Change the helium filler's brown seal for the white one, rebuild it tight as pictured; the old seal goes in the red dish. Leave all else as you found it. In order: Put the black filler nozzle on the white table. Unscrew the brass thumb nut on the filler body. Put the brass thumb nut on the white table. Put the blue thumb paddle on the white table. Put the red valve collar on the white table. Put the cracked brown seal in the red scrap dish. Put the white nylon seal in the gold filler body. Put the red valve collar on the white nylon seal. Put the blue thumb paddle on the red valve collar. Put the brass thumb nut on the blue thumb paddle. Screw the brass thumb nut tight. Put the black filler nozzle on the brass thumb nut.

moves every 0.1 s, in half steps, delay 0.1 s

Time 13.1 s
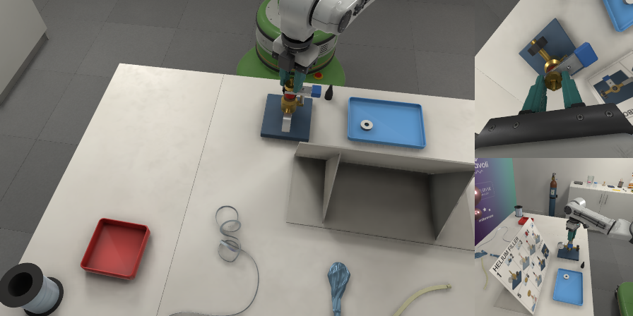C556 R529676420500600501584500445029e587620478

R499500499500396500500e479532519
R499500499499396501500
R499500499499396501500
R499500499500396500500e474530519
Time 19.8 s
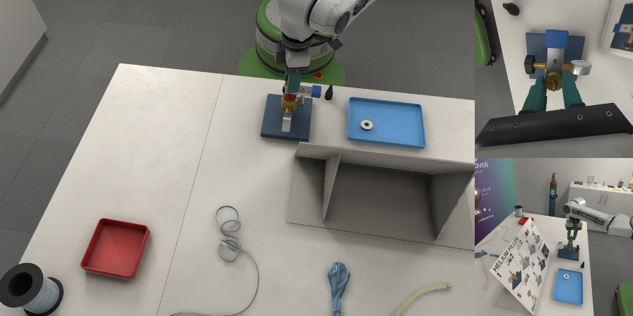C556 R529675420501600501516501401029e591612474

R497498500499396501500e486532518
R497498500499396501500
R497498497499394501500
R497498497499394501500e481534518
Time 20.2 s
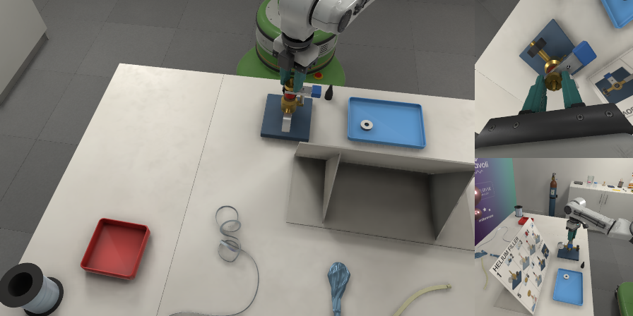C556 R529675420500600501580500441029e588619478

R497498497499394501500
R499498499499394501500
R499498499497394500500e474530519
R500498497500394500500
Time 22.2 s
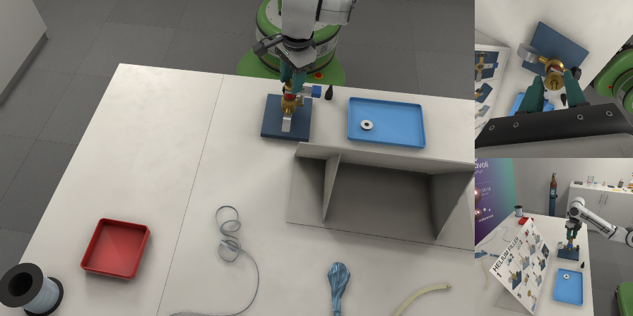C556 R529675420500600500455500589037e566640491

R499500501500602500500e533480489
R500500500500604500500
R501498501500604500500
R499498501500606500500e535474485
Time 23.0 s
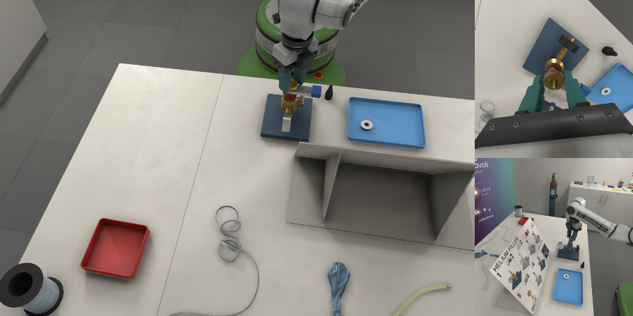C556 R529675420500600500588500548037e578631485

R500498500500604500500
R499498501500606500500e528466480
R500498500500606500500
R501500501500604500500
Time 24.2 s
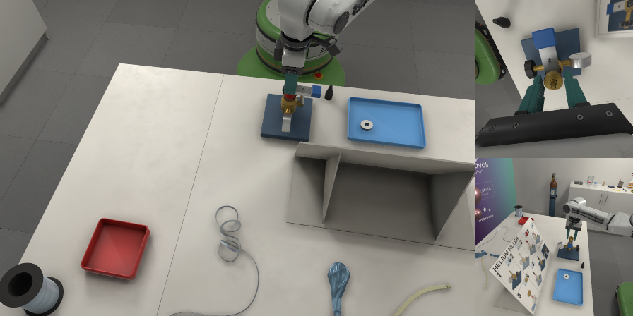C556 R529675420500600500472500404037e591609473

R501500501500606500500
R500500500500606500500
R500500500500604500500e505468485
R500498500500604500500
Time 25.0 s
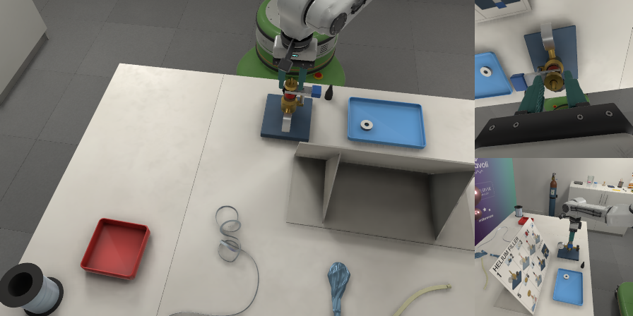C556 R529675420501600500403501522037e593597467

R501500501500502500500
R501498501500500500463
hold
hold
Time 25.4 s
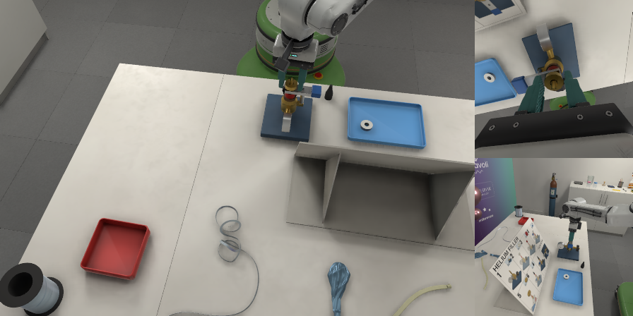C556 R529675420500600500404500526037e594597467

hold
hold
hold
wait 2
R500500500500456500500
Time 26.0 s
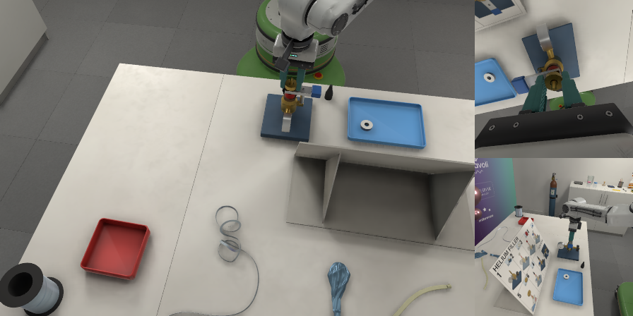C556 R529675420500600500404500526029e594597467

R500500500500412500500e498516507
R500500500500396500500
R500500500500396500500
R500500500500396500500
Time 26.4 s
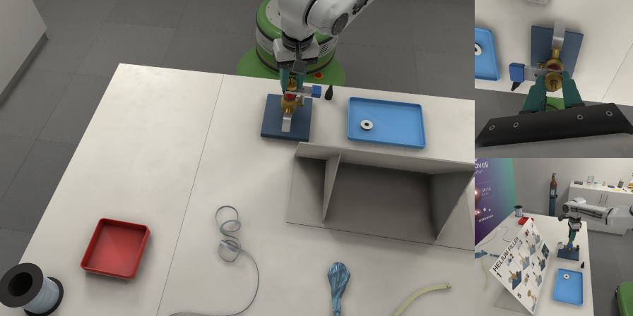C556 R529675420500600500403500476029e593600469

R500500500500394500500
R500500500500394500500e494526511
R499500501500394500500
R500500500500396500500
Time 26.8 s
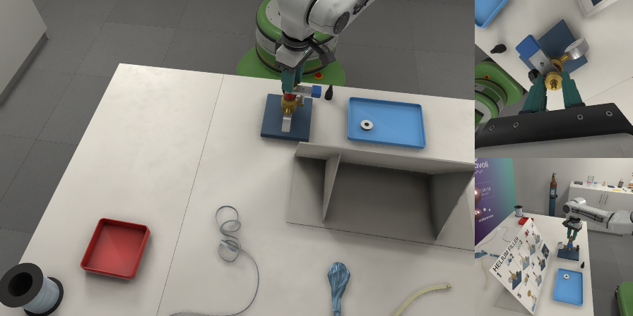C556 R529675420500600500449500414029e592606472

R499500499500396500500
R499500499500394500500e488528514
R499498499500394500500
R499500499500396500500
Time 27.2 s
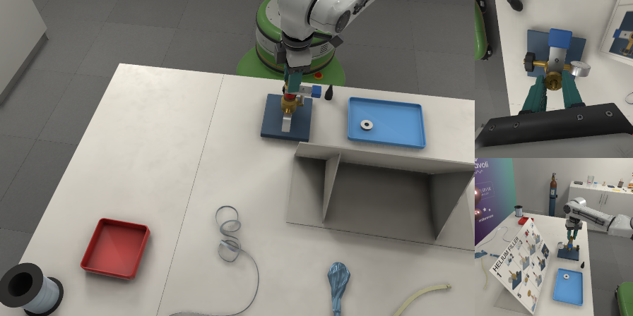C556 R529675420500600500525500403029e590613475

R499498499500396500500
R499498499500394500500
R499498499499394501500e481532518
R499500499499394501500
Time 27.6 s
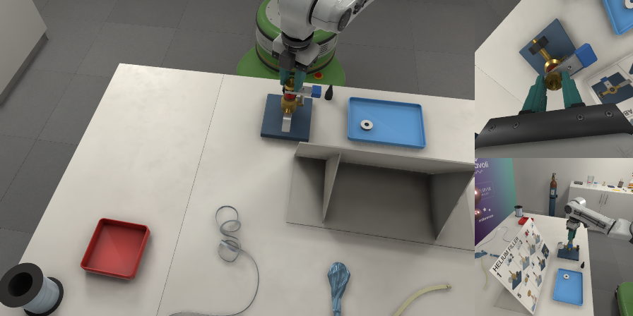C556 R529675420500600500586500449029e587620479

R499500499500396500500
R499498499499396501500e475530517
R499498499499394501500
R499500499500394500500
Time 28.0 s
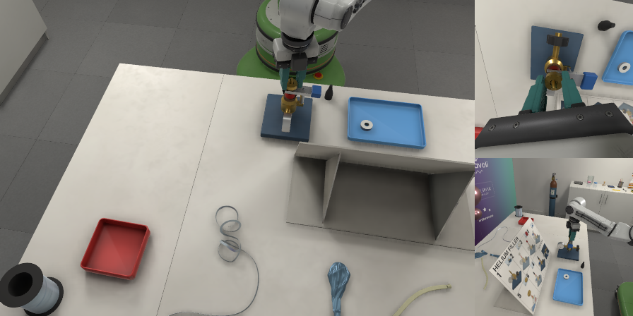C556 R529675420500600500597500524029e582627483

R499500499499396501500e472530517
R499500499499396501500
R500500497500394500500
R500500497499394501500e470524517
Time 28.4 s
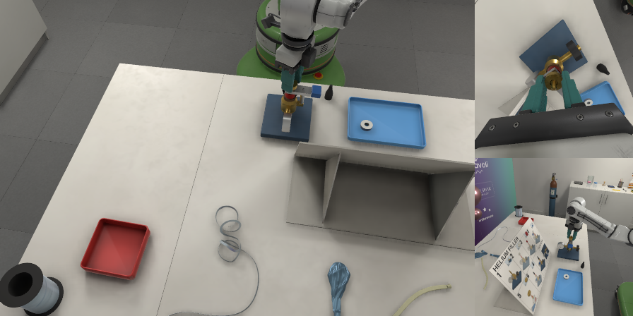C556 R529675420500600500551500586029e575634486

R500500500499396501500
R500500500499396499500
R500500500499402499510
R500500500500438500508e484510506
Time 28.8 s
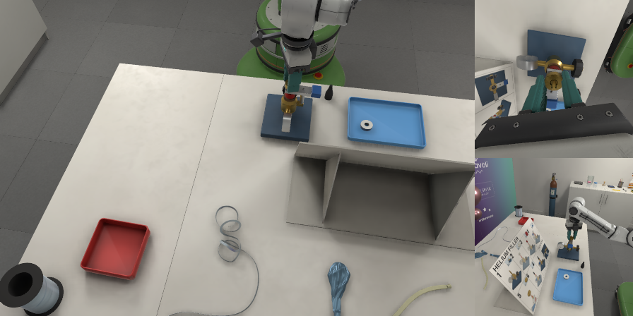C556 R529675420500600500475500597029e568639490

R500500500500478500500
hold
R500498500499508501500
R500498500499544501500
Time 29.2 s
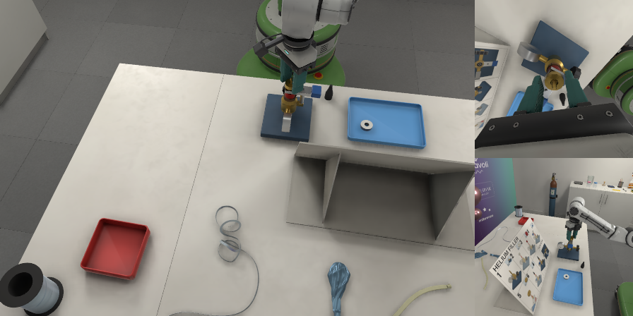C556 R529675420500600500450500586038e566640490

R499498501500584500500e526484490
R500500500499602499500
R501500499500604500500
R499500501500604500500e535474482
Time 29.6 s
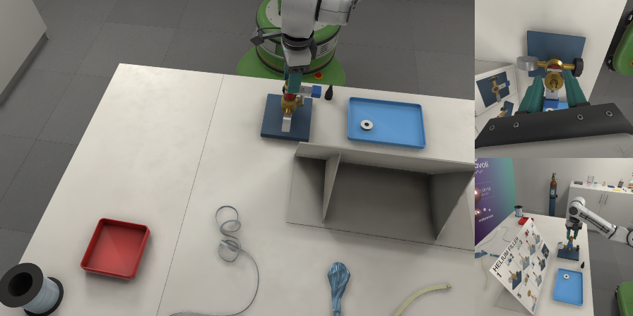C556 R529675420500600499499501600037e570637489

R499498501500604500500
R500498500500604500500
R500500500500606500500
R500500500500606500500e531466480
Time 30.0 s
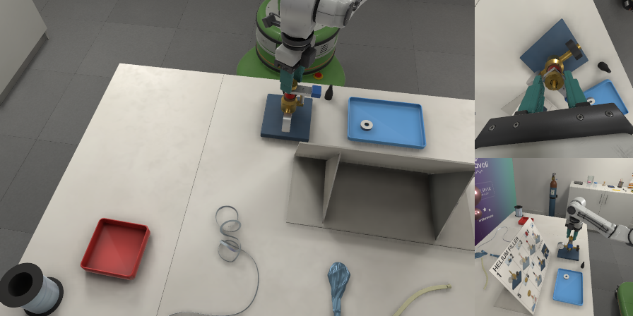C556 R529675420500600500570500572037e577632486

R500498500500604500500
R500498500500604500500
R501500501501604499500
R500500500501604499500e524464478
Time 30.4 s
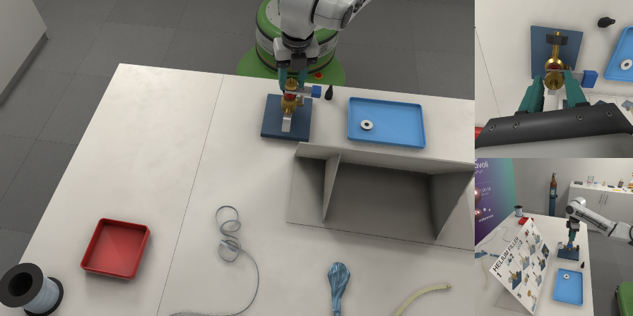C556 R529675420500600500600500501037e583625482

R500498500500606500500
R500498500501606501500
R499500501501604501500e518464481
R499500501500604500500
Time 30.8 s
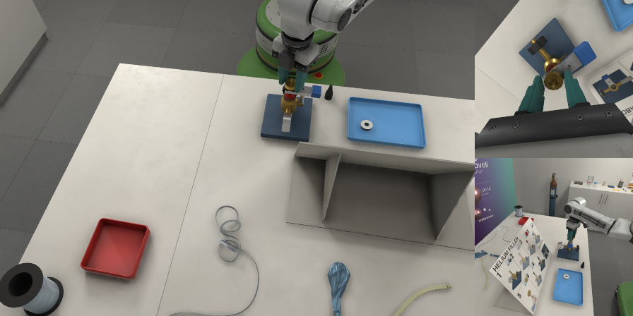C556 R529675420500600500571500430037e588618478

R500498500500604500500
R500498500500604500500
R500498500500606500500
R500500500500606500500e512466484
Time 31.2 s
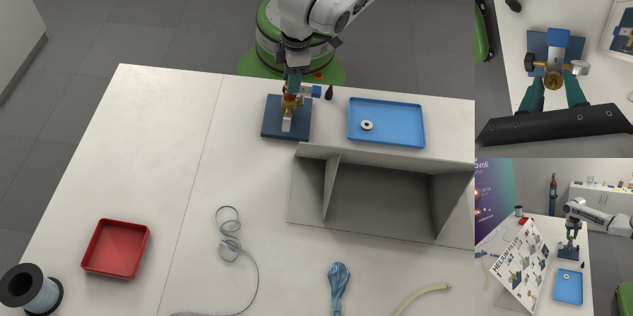C556 R529675420500600501502501400037e591611474

R500500500500604500500
R501498501500604500500
R500498500500604500500
R500500500501604501500
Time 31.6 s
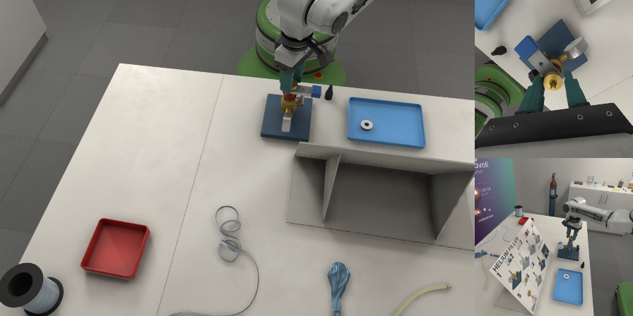C556 R529675420501600500430501428037e593604470

R500500500501606501500e505470487
R500498500499606501500
R500498500500598500500
R500500500500560500500
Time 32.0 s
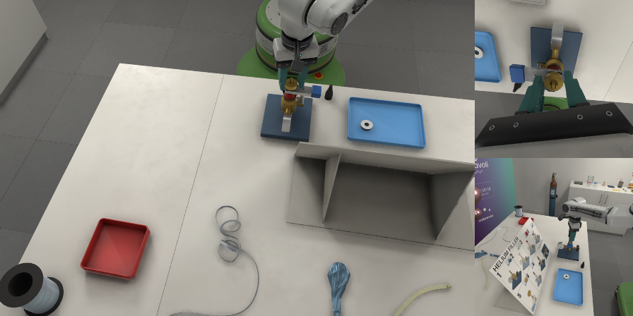C556 R529675420500600500400500499037e594598468

R500498500500522500500
hold
R500500500500500500463
hold
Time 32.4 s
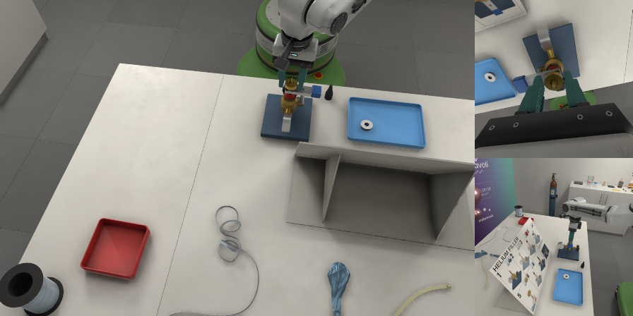C556 R529675420501600500404501526037e594596467

hold
hold
hold
hold
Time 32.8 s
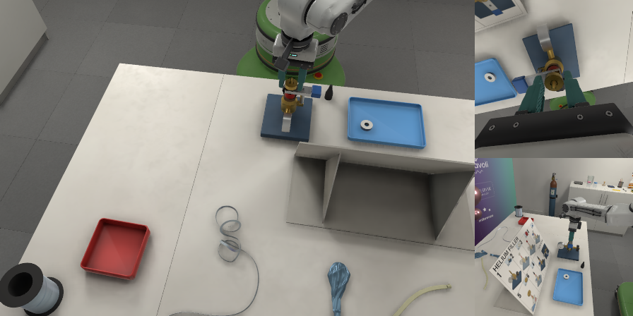C556 R529675419500600500403500526032e594596467

hold
hold
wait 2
R499498501500456500500
R499498501500412500500e500516508
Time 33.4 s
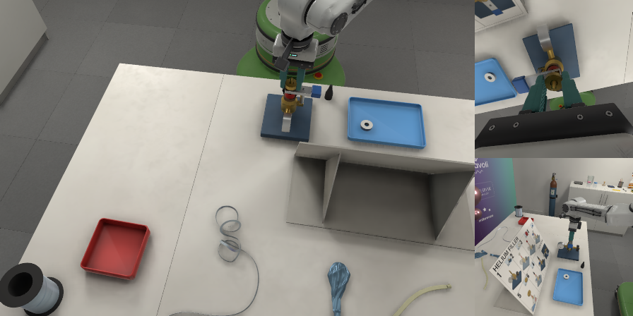C556 R529675419500600500403501522029e594596467

R499498501500396500500
R499498501500394500500
R499498501500394500500
R499498501500394500500e498524513
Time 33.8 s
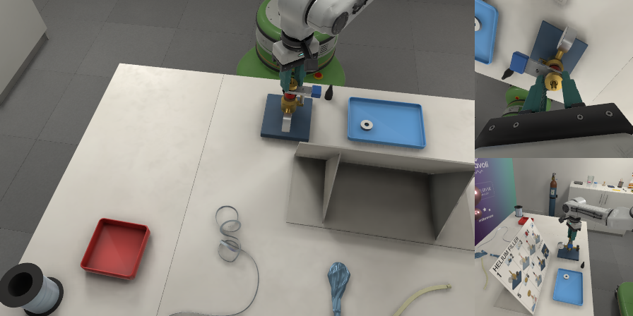C556 R529675419501600500414501448029e593601469

R499498501500394500500
R499498501500394500500
R497498500500394500500
R497498500500394500500
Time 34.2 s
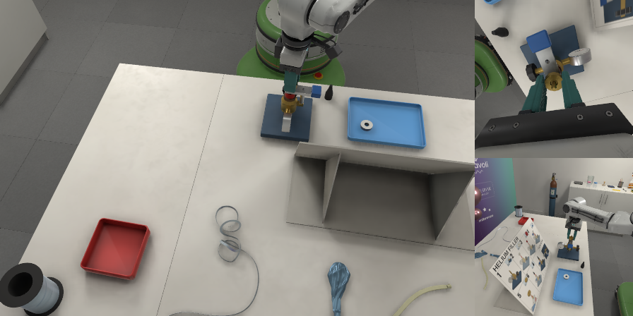C556 R529675420501600500476501403029e592607472

R497498500499394501500e489530515
R497498500499394501500
R497498500499396501500
R496498498499396501500
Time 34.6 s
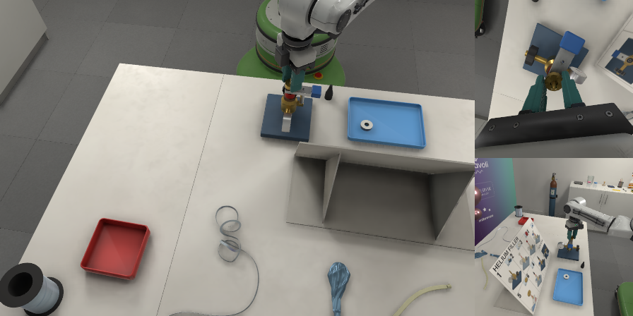C556 R529675420500600501552500414029e590614476

R497498497499394501500e482530516
R497498497499394501500
R497498497499394501500
R497498497499394501500
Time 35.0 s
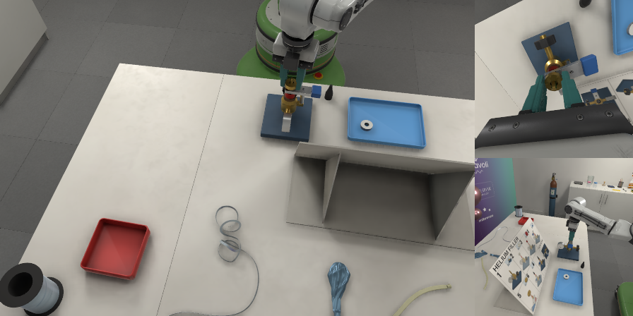C556 R529675420500600501597500475029e586621480

R497498497500394500500e477532516
R500498497500394500500
R500498497497394500500
R500498497499394499500e472528517
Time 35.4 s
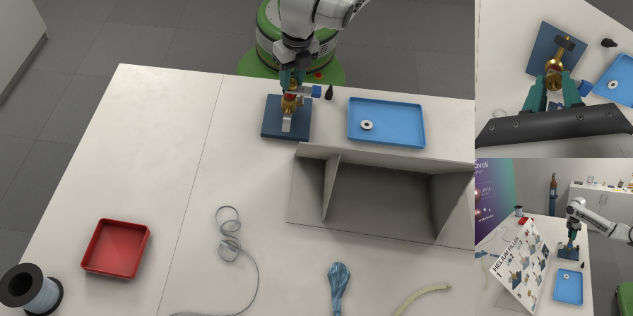C556 R529675420500600501586500551029e581629483

R500498497500394500500
R500498497500394500500
R501498499499394499500e470524514
R501498499500394500500
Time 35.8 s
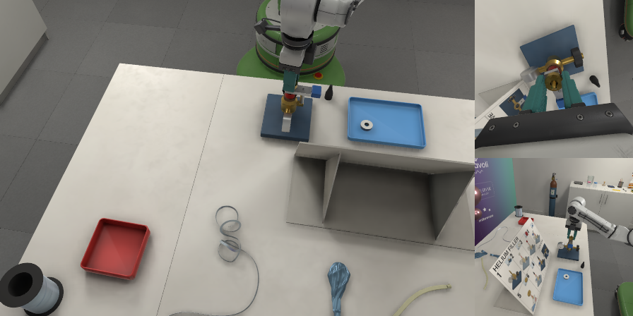C556 R529674420500600500524500597029e574635487

R501498499500394500500
R501498499499402499510e473516512
R501498499500440500508
R503500500500478500500
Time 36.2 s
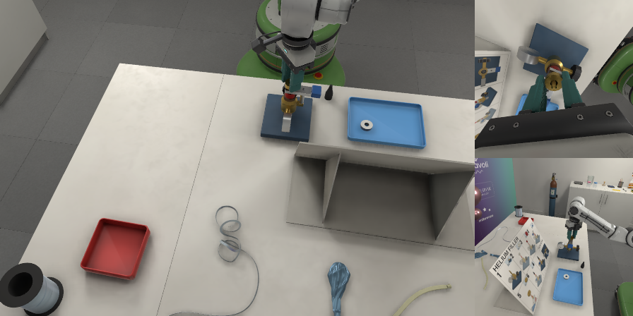C556 R529674420500600500454500589029e567639490

hold
hold
hold
R497498500500508500500
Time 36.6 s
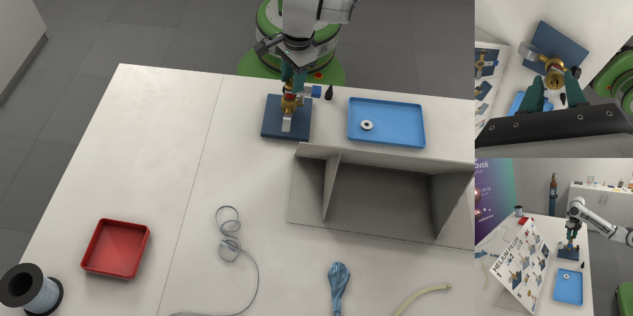C556 R529674420500600500450500587037e567640490

R497498500500544500500
R499500501500584500500
R501500501500602500500e535478487
R500498500500604500500
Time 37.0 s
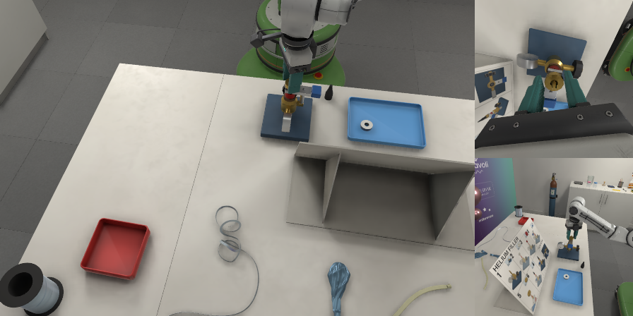C556 R529674420500600500490500599037e569638489

R500498500500604500500
R500500500500604500500e533474483
R501500501500604500500
R501498501500606500500
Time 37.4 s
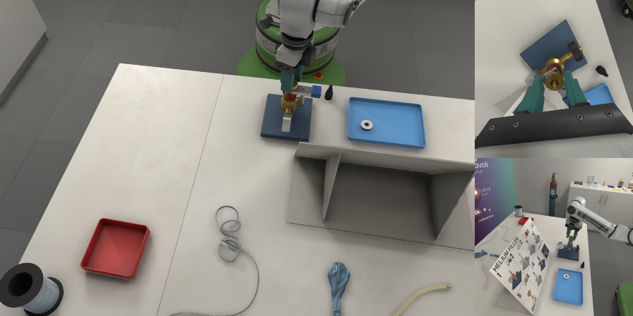C556 R529674420500600500563500578037e576633486

R500498500501606501500e529468481
R500498500501604501500
R500500500500604500500
R500500500500604500500e525464480
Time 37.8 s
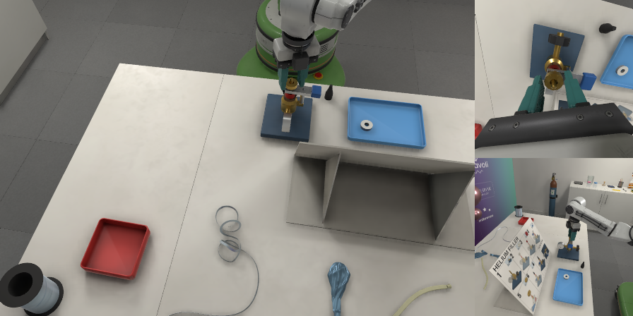C556 R529674420500600500599500511037e583626482

R500498500500604500500
R500498500500604500500
R499500501500606500500
R500500500500606500500e519464480
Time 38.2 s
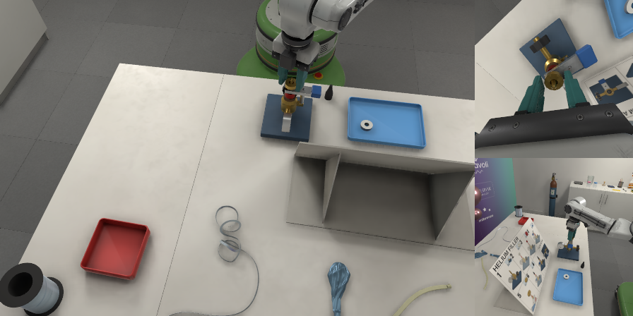C556 R529674420500600500578500437037e587619478

R500498500500604500500
R500498500500604500500
R500498500500604500500
R500500500500604500500e511466485
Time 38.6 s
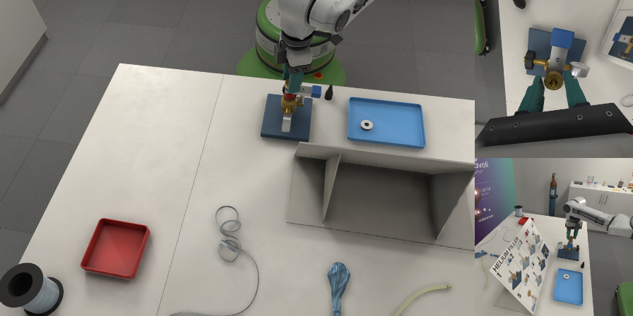C556 R529674420500600500511500401037e591612474

R500500500500606500500
R500498500500606500500
R500498500500604500500
R500500500500598500500
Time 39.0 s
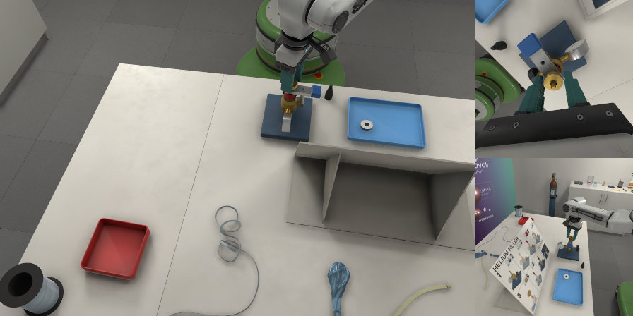C556 R529674420501600500437500422037e592605471

R500500500501562501500e505478490
hold
R500498500500502500500
R499500501500500500463
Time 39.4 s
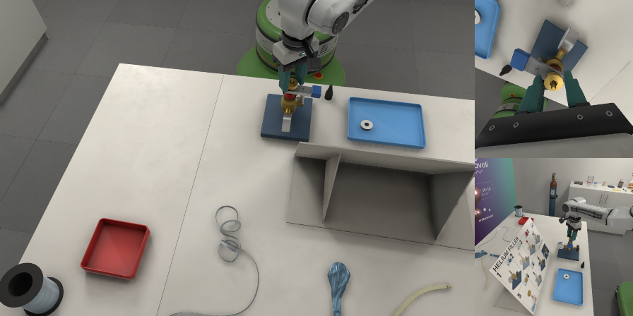C556 R529674419500600500413500450037e593601469

hold
hold
hold
hold
hold
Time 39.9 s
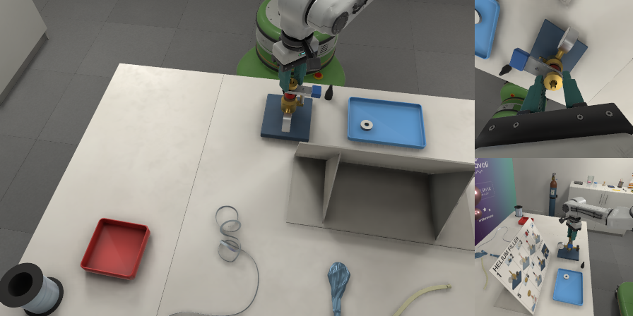C556 R529674420500600501413501450029e593601469

hold
hold
R500498500500454500500
R500498500500410500500
R500496500500392500500
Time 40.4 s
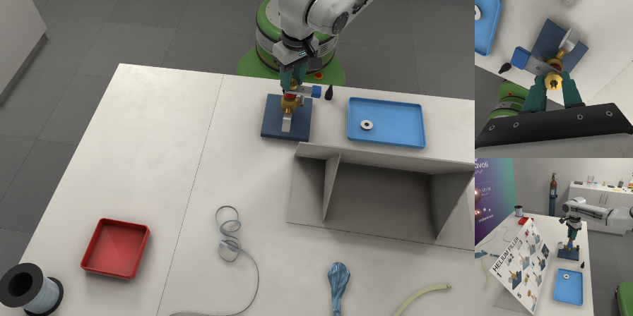C556 R529674420500600501420501440029e593602469

R500496500500392500500
R499496499500392500500
R499494499500392500500e492526512
R499494499500390500500
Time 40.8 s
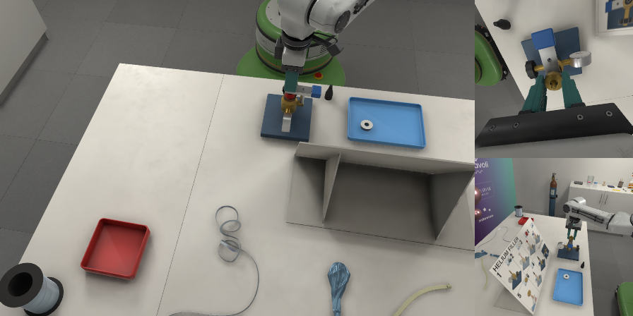C556 R529674420500600501488501401029e592609473

R499492499500390500500
R499492499500392500500
R499492499500392500500e485528516
R499492499500392500500e484528515
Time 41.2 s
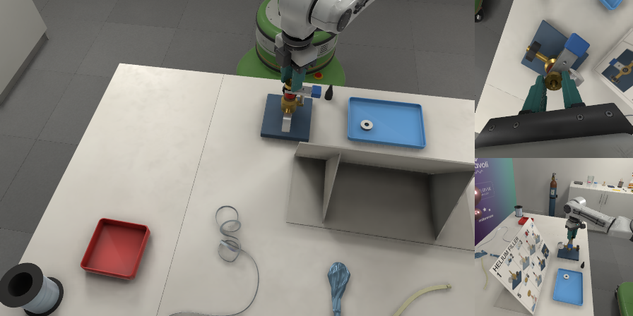C556 R529674420500600501564501423029e589616477

R499492499500392500500e482530516
R499492499500392500500e479532516
R499492499500392500500e477532516
R499492499500392500500e475532517
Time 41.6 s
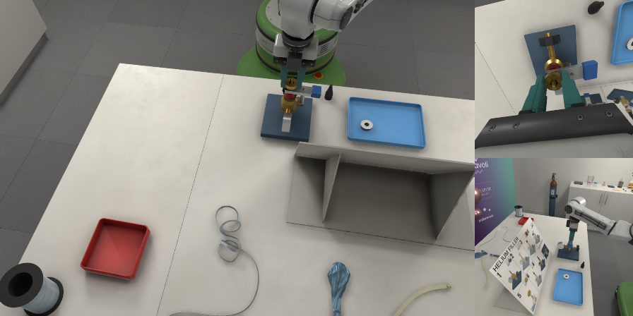C556 R529674420500600500600500493029e585623481

R499492499500392500500e472530517
R499492499500390500500e472530517
R499492499500390500500e471528516
R499492499500392500500e468528516
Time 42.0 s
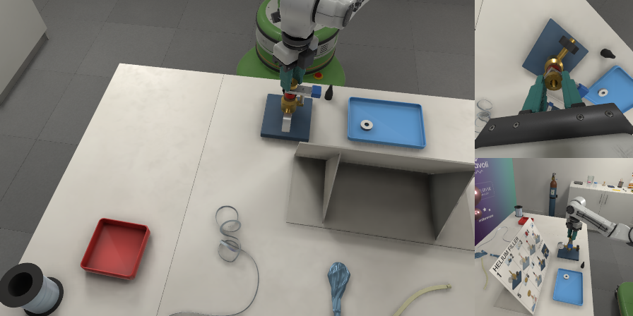C556 R529674420500600500574500568029e579630484

R500494500500400500500e470524514
R500498500500438500500
R500500500499478499500
hold
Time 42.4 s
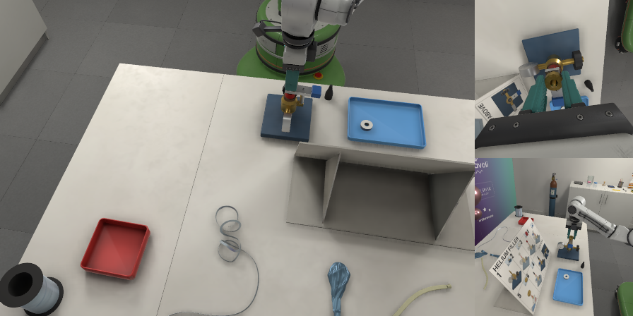C556 R529673420500600500516500599029e573635487

R500498500500500500500
R500494500
R500476500e513486488
R499454501500502500500e527470476
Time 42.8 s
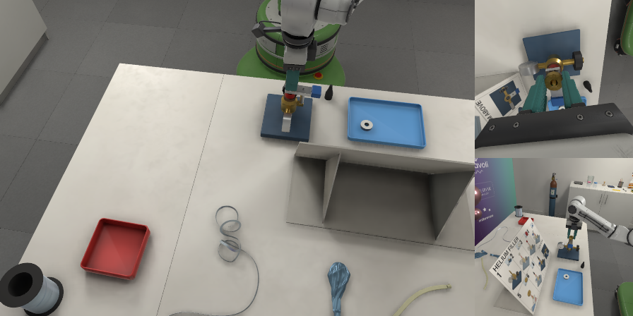C556 R529673420500600500514500599029e573635487

R497438500500510500500e537454466
R493434501500520500500e539444459
R479440503500528500500e533438453
R462450505501532501500e522438450
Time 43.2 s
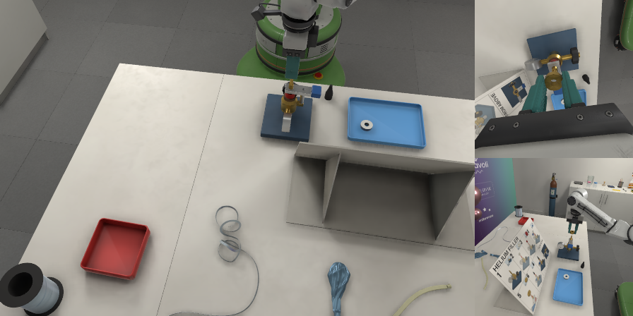C556 R528661420500600499521501598029e580626480

R446476506501536501500e508444452
R439504507500536500500e496452457
R439528507500536500500e486468467
R443542506501536501500e475490479
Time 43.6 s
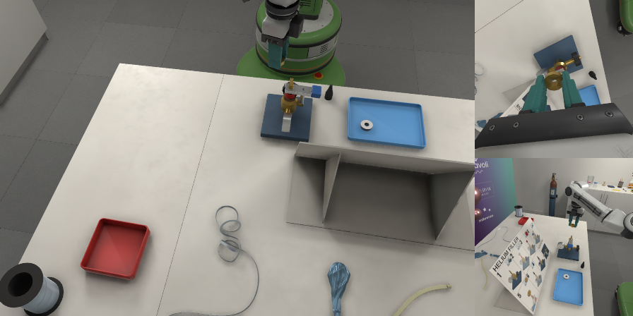C556 R518656421500600500546500589029e582614470

R449552506501536501500e471506489
R456558505499534501500e471512494
R463560504499534501500
R466562504500536500500
